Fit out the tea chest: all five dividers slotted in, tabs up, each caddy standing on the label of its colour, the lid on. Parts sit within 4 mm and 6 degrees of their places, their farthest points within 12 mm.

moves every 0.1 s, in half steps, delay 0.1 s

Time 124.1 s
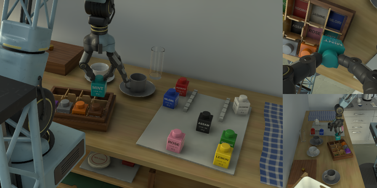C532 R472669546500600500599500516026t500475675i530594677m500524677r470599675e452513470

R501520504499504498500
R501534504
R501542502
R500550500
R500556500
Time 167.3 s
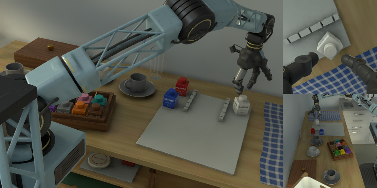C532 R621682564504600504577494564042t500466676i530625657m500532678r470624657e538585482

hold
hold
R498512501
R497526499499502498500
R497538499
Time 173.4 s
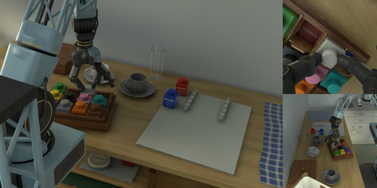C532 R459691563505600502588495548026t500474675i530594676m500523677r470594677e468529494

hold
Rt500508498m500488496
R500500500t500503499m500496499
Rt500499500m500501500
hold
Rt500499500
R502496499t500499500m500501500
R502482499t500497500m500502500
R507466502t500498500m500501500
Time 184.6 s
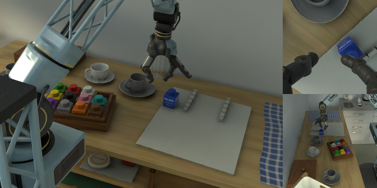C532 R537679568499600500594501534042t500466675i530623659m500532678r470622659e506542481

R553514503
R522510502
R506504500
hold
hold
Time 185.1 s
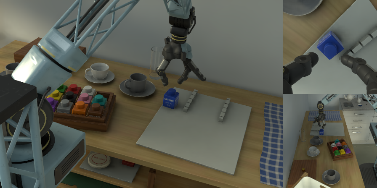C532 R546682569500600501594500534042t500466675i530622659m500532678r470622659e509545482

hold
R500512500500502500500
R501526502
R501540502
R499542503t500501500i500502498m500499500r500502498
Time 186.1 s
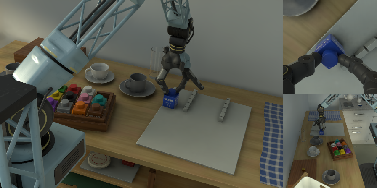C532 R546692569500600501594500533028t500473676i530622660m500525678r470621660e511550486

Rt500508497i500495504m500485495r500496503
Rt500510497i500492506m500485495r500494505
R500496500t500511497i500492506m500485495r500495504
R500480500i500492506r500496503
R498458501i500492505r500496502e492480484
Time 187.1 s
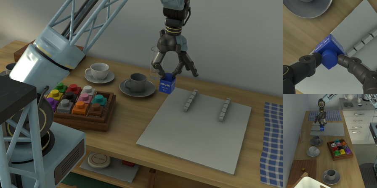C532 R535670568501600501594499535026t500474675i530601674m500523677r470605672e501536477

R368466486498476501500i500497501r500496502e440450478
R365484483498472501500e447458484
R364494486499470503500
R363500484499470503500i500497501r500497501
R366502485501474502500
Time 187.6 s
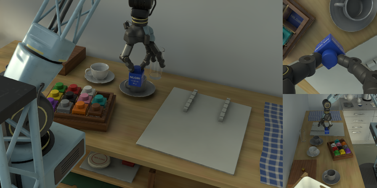C532 R501666564501600501583499556026t500474675i530597675m500523677r470601674e486525474

R370504486500484500500r500497501
R379508487500492500500r500496502e456484504
R408512490
R443514492
R474510495
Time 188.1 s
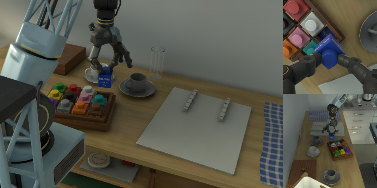C532 R475668561501600501578498563026t500474675i530595676m500523677r470596676e476521475

hold
hold
hold
hold
R501508502499500503500
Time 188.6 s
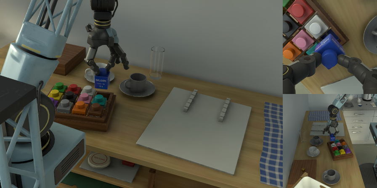C532 R474669561501600501578499563026t500474675i530595676m500523677r470595676e476521475

R503520501
R503534503498500501500
R503542501
R500550500
R499556498
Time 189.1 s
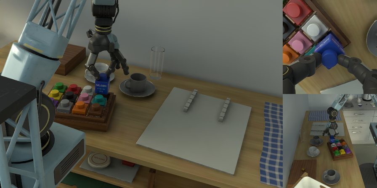C532 R474677561500600500578500563026t500474675i530595676m500523677r470595676e479525481

R499558498
R498558501
R500550500
R500538500e512520521
hold
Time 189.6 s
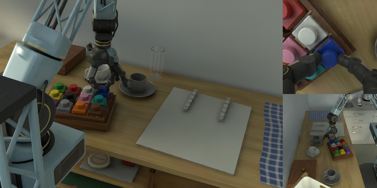C532 R474691561500600499578501563026t500474675i530595676m500523677r470595676e482532489

R501504497
hold
R500502500
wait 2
Rt500508498m500489497r500499500
R500502500t500503499m500496499r500499500
Rt500499500m500501500r500501500
Rr500501500
Rt500499500
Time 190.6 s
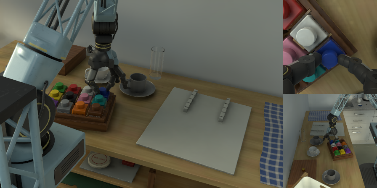C532 R474691561500600500578500563029t500473675i530595676m500524677r470596676e482532489

R500498500t500499500m500501500
R500484500t500497500m500502500
R496466506t500498500
R477452530t500495500i500504498m500505500r500503498
R457450560500498500500i500516492r500515491
R437462586500488500500i500517491r500517490
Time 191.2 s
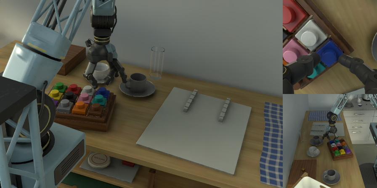C532 R470683567500600500578500563037t500468675i530600674m500529677r470599674e479530488

R428476596500474500500t500498501i500516490m500502501r500519488
R426490597500458500500i500513491r500516489e496540562
R428494596502446499500i500512490r500512491e503548563
R431498593502440499500i500509492m500501500r500507494
R431500593502436499500i500506495
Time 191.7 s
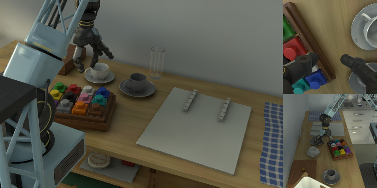C532 R452679591500600500549500587042t500466676i530621660m500531678r470623658e477540503

R429500594503436501500r500501499
R429500594503438501500r500504496
R431500593503438501500e491566566
R431500593502438499500r500504496e487572565
R431502593502438499500
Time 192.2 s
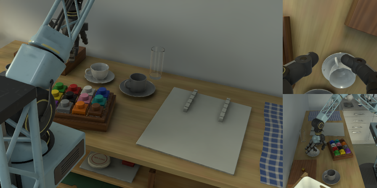C532 R434679615500600500495500600042t500466676i530625657m500532678r470622659e475556520

R431500593503438501500
R429500594503438501500r500504496
R431500593503442501500
R427502595504454500500
R428502596504468500500e424586559
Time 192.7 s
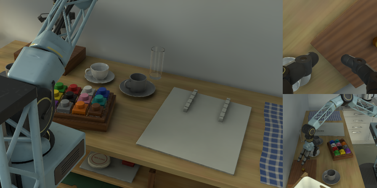C532 R416679639499600501447499585042t500466676i530625657m500532678r470622659e463577537

R433504588502482499500e416588554
R440506579e410584543
R450510564e414576533
R463512549
R477512530
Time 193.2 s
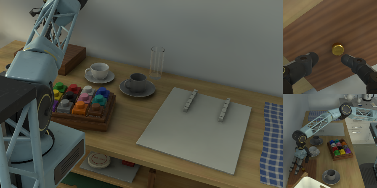C532 R402682657499600500440499580042t500466676i530625657m500532678r470622659e441598548

R491506514
hold
hold
hold
hold
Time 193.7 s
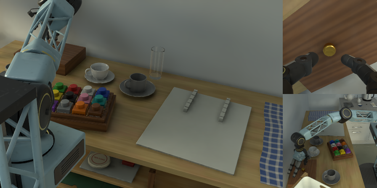C532 R401682659499600501441498580042t500466676i530625657m500532678r470622659e438601549

R499510498
R499524496
R499536496
R499538498t500502500m500498500r500503497
R499534498t500506500m500495500
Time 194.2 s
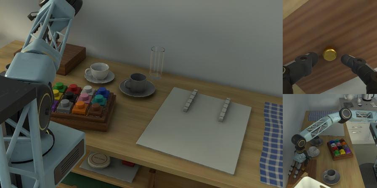C532 R401689658499600501441498580042t500466676i530625657m500532678r470622659e439603549

R499526498t500509500m500491500
R500514500t500506500m500490500r500503497
Rt500506500m500495500
Rt500501500m500499500
Rt500508497i500498502m500488495r500502498
Rt500515494i500494505m500477490r500499501
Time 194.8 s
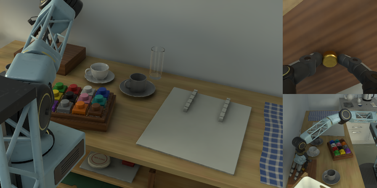C532 R400692658499600501441498580026t500474676i530625657m500523678r470620661e439604549

Rt500519493i500491508m500472488r500495504
Rt500518493i500492507m500472488r500493506
Rt500519492i500492506m500471487r500492506
Ri500492506r500493505
Ri500494504
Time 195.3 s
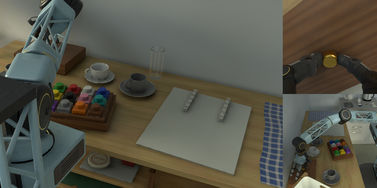C532 R400692658499600501441498580023t500476675i530610669m500522677r470610669e439604549

Ri500498501r500499501
R502496499
Ri500502499r500501499
hold
R499496498
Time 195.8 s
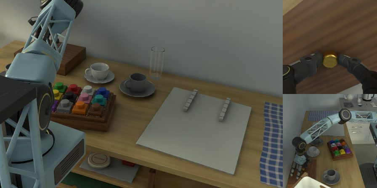C532 R401692658499600501441498580023t500476675i530605672m500522677r470607671e439604549

Rr500497502
hold
R502486499
R502468499
R503438497
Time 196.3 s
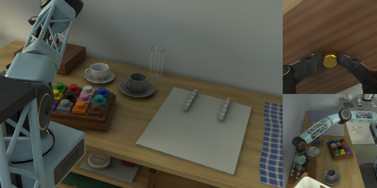C532 R401690658499600501441498580023t500476675i530607671m500522677r470605672e439603549

R503408490
R511392474e532426477
R523396453
R534414431
R539432417
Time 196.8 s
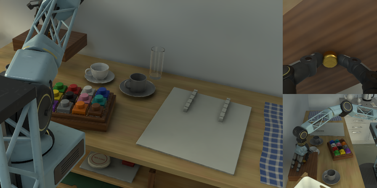C532 R405667650499600502441498580023t500476675i530607671m500522677r470604673e449583542

R542452402498496501500
R548470396498494501500
R550482391498492501500e584418429
R550492391498490501500
R549496389498490501500
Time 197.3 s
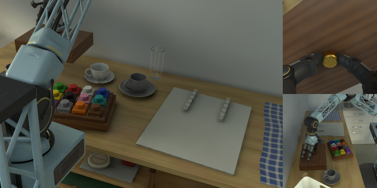C532 R416660624499600503436497577023t500476675i530607671m500522677r470604673e469559524

R549498389498490501500
R549496389498490501500
R551498388498490501500e552446422
R549498389496492501500
R549498389496492501500
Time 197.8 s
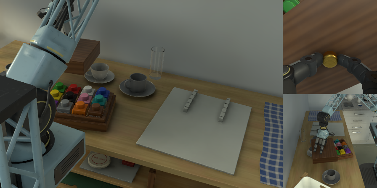C532 R428661596499600503430497571023t500476675i530607671m500522677r470604673e482543504

R550498391498490501500
R550498391498490501500
R550498391498492501500e526456413
R548500391498494501500e521460410
R548502391e515460411
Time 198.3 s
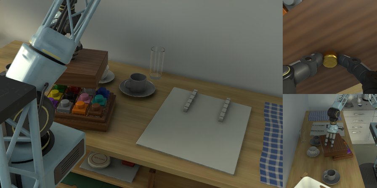C532 R441661569499600503425497566023t500476675i530607671m500522677r470604673e489530481

R547504394e507462412
R539506408e502468426
R530512433e500482451
R517512461e501492474
R509506484e501500491
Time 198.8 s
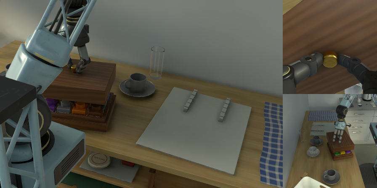C532 R449663549499600503425497566023t500476675i530607671m500522677r470604673e489523465

hold
hold
R500498500
hold
hold
R500498500
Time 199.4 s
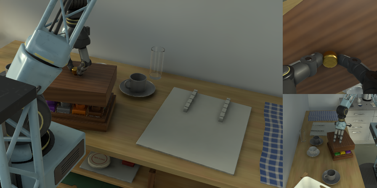C532 R450664548499600502425498566023t500476675i530607671m500522677r470604673e489523464

R500500500
hold
hold
hold
R502506499500498500500
R504518499
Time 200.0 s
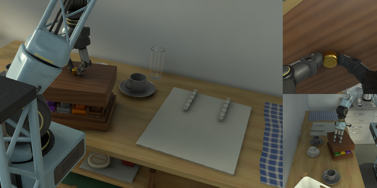C532 R450664548499600502424498565023t500476675i530607671m500522677r470604673e490524465

R504532499501498502500
R499540498
R499550498
R500554500
R500546500
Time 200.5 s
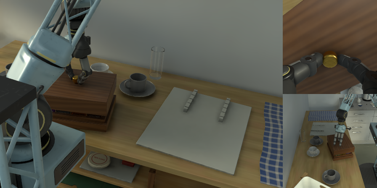C532 R450676548498600502424497565023t500476675i530607671m500522677r470604673e492528472

R499534498e507516525
R499526498e508514521
R502526499e505512519
R500516500e501508513
hold
